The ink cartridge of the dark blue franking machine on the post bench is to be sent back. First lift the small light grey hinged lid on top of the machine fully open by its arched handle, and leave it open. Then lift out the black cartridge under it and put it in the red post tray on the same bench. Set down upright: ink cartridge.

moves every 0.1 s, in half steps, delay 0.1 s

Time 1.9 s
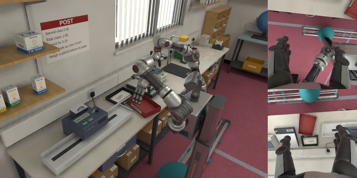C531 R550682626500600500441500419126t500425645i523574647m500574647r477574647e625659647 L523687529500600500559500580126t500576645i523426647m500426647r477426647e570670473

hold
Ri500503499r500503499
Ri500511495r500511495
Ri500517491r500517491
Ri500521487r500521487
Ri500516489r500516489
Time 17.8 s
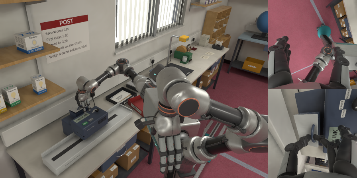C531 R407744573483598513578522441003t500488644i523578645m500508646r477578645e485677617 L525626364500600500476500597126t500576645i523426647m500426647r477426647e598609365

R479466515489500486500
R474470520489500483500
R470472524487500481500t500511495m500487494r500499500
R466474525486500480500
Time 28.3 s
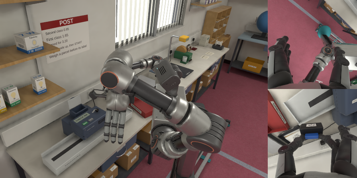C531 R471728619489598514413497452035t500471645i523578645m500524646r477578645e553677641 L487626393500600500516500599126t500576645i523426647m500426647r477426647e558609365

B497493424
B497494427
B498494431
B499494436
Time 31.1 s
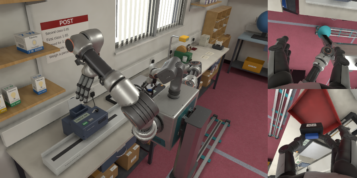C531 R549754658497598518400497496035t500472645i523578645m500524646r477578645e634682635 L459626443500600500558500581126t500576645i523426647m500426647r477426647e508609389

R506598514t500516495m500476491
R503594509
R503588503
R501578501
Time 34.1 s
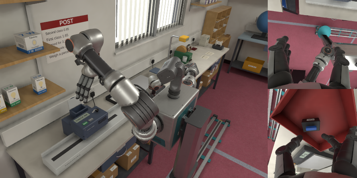C531 R550779660496598518400497496054t500463645i523601631m500534646r477602630e629688638 L459626444500600500558500581126t500576645i523426647m500426647r477426647e508609389

R500410486
R500418483
R500434486
R500452489
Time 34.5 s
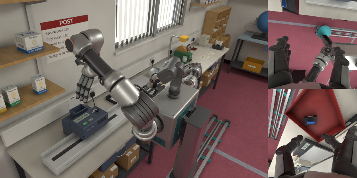C531 R550760657496598518400496495054t500463645i523600632m500534646r477602629e635685635 L459626443500600500558500581126t500576645i523426647m500426647r477426647e508609389

R500474494
hold
hold
hold
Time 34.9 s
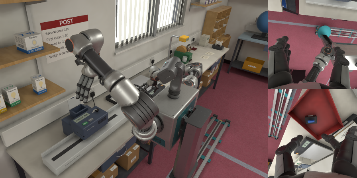C531 R550755656496598518400497496054t500463645i523600632m500534646r477602629e637684634 L459626443500600500558500581126t500576645i523426647m500426647r477426647e508609389

hold
hold
hold
hold
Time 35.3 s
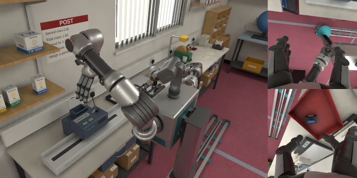C531 R550755656496598518400497496054t500463645i523600632m500534646r477602629e636684635 L459626443500600500558500581126t500576645i523426647m500426647r477426647e508609389

hold
hold
hold
hold
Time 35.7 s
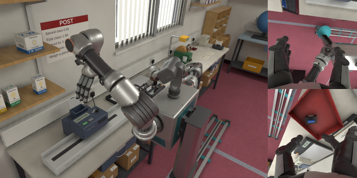C531 R550755656496598518400497496054t500463645i523600632m500534646r477602629e636684635 L459626444500600500558500581126t500576645i523426647m500426647r477426647e508609389

done
